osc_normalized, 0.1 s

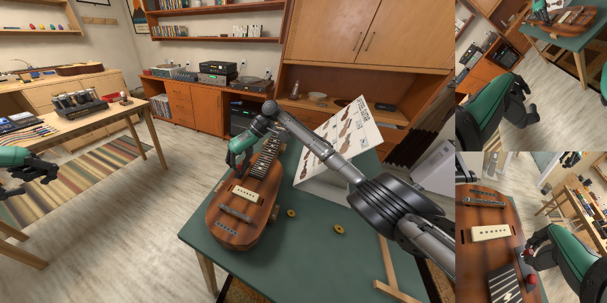R 541 -42 912, 1 1 -100, -27 96 0, 12, tips 15 32 125, 24 58 125, 5 59 125, -11 43 56, -22 42 51. L 365 450 1005, 0 0 -100, -73 68 0, 13, tips 17 -27 106, 17 -67 108, 6 -43 74, -10 -40 66, -21 -39 59. Base. Head 0 30. Camera 136 0 1293, 79 0 -61, 0 -100 0

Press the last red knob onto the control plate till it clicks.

[-0.004, -0.005, -0.005, 0.004, -0.004, 0.000, 1.00, 0.000, 0.000, 0.000, 0.000, 0.000, 0.000, 0.000, 0.000, 0.000, 0.000, 0.000, 0.000, 0.000, 0.000, 0.000, 0.000, 0.000, 0.000, 0.000, 0.000, 0.000, 0.73, 0.000, 0.000, 0.000, 0.000, 0.000, 0.000, 0.000, 0.000, 0.000, 0.000, 0.000, 0.000, 0.000, 0.000, 0.000, 0.000, 0.000, 0.000, 0.000, 0.000]
